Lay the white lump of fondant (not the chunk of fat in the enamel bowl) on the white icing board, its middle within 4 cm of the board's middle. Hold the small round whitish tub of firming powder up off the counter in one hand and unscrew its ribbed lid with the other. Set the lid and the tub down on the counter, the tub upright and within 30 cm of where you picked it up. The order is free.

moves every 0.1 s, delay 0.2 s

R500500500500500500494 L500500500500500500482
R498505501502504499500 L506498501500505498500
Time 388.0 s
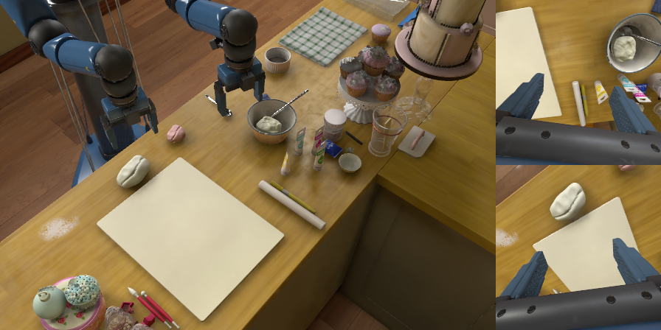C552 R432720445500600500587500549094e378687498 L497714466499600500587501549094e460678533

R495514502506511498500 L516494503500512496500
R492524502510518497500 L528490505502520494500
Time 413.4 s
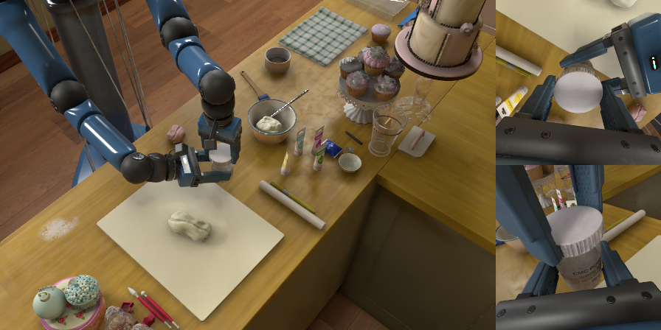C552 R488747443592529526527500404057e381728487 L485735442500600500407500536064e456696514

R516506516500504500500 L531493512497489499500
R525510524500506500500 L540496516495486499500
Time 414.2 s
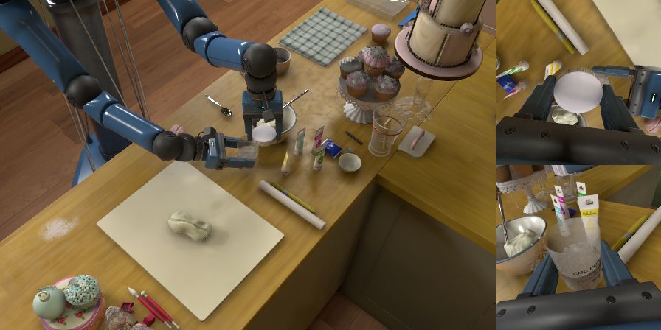C552 R507756461595529511512500401057e386736501 L515730455507599489400507500064e470702522

R501511502 L543500533494482498500
R500504500 L541501536495482498500
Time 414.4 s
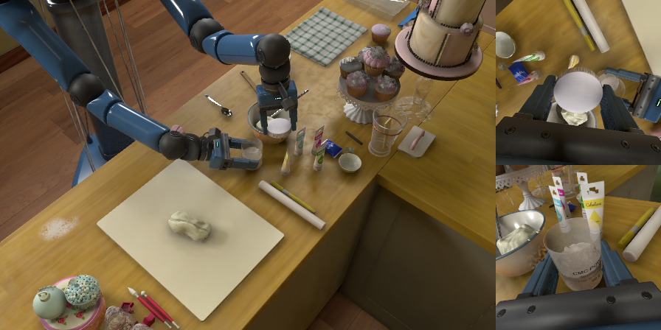C552 R509762463595529509509500400057e387736504 L527730464511598485402509482064e476708529

L540504538496482498500
L538508538496483498500
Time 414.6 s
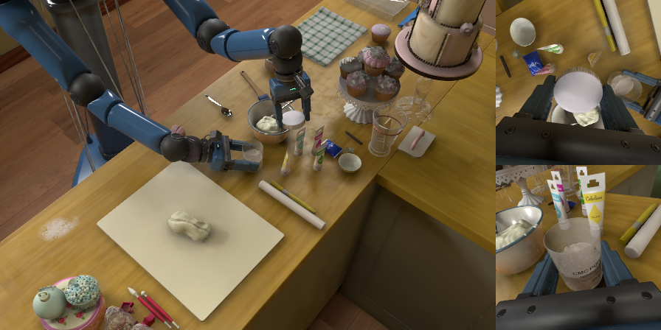C552 R509763463595529509509500400057e387736504 L534730470514598483405509471064e478710532

L536514537497483500500
L531526533500485503500
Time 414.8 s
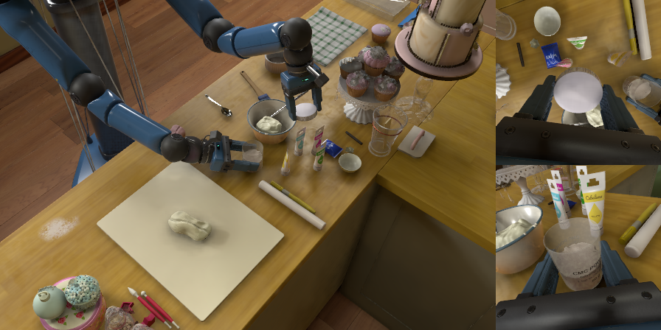C552 R509763463595529509509500400057e388736504 L545732480519597482411509455064e484714539

L525536526503489505500
L513545516506494507500
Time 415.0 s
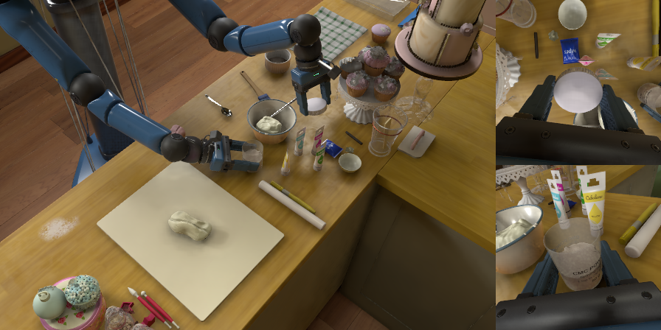C552 R509763464595529509509500400057e388736504 L551735486519597483416507447064e485716542

L501548508508497509500
L494546505508499509500
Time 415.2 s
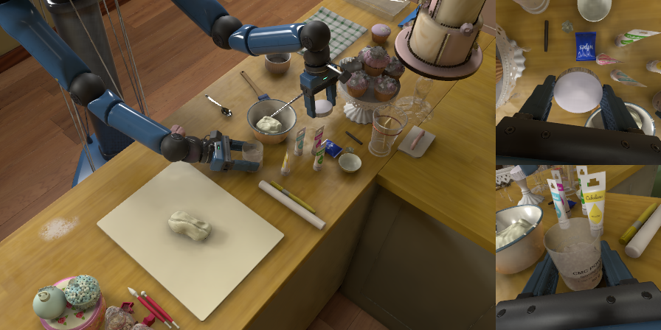C552 R509763464595529509509500400057e388736504 L556744491515598487419505441064e488716545

L492539505506500507500
L493531505504501505500
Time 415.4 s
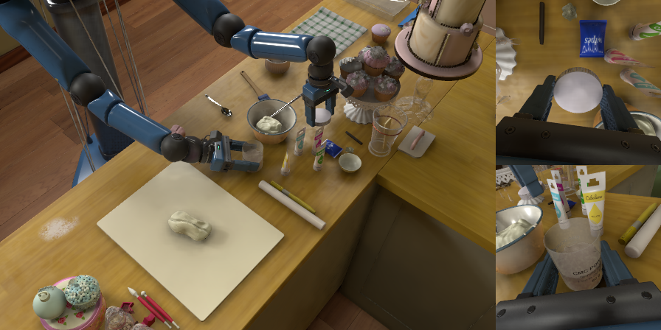C552 R509763463595529509509500400057e388736504 L555755493508599494420503440064e489715545

L495524504503500504500
L497516503502500502500
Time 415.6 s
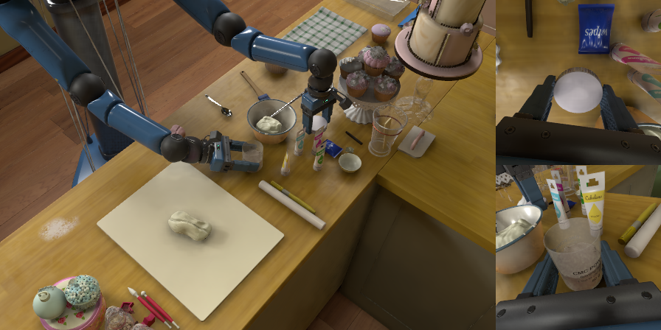C552 R509763463595529509509500400057e388736504 L553764494503600498420501440064e489713545

L498509501
L499504500
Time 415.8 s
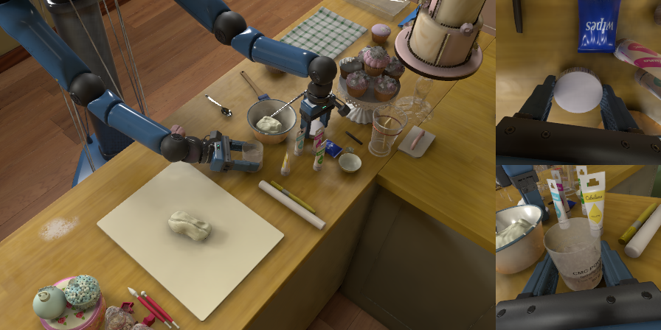C552 R509763463595529509509500400057e388736504 L552769495500600500420500440064e489712544

hold
hold
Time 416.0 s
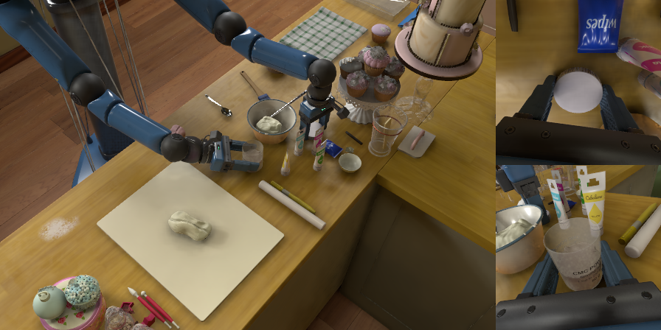C552 R509763463595529509509500400057e388736504 L552770495500600500419500441064e489713544

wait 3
R499498501
hold
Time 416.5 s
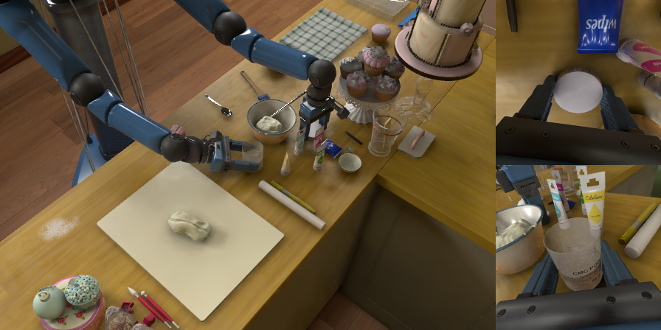C552 R509763463595529509509500400057e388736504 L552770495500600500419500441064e489712544

hold
R500500500
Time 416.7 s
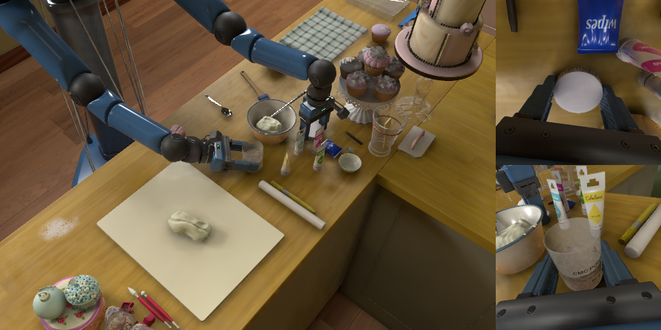C552 R509763463595529509509500400057e388736504 L552770495500600500419500441064e489712544

R500500500500500500523 L500500500500500500513
hold
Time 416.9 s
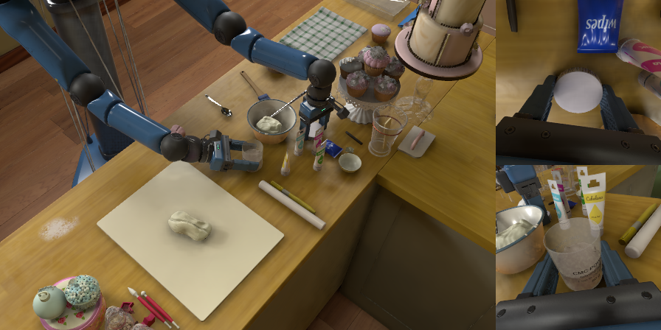C552 R509763464595529509509500400057e388736504 L552770495501600500419500441064e489712544

hold
hold
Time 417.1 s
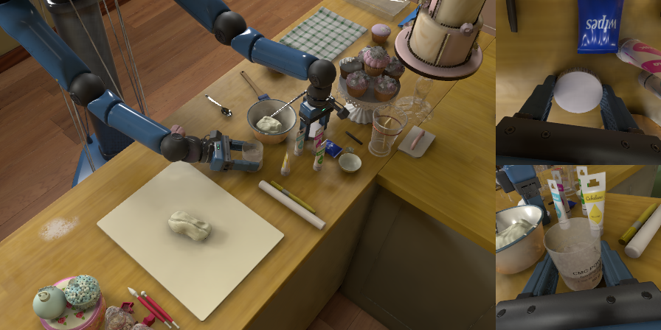C552 R509763464595529509509500400057e388736504 L552770495500600500419500441064e489712544

hold
hold
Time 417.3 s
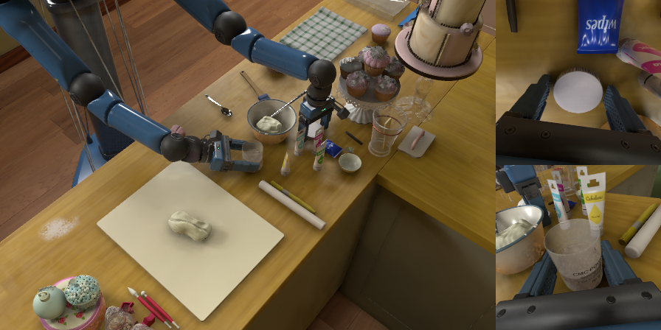C552 R509763464595529509509500400070e388736504 L552770495500600500419500441077e489712544

R499500500 L500499500
R493498500 L500494500
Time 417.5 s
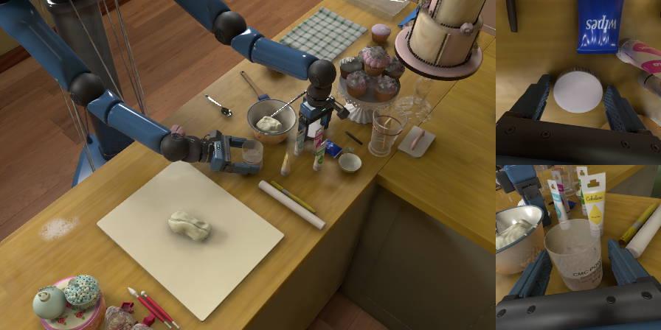C552 R509763464595529509509500400080e388736504 L552770495500600500419500441077e489712544

R486495499 L500487500
R478492498 L499480500
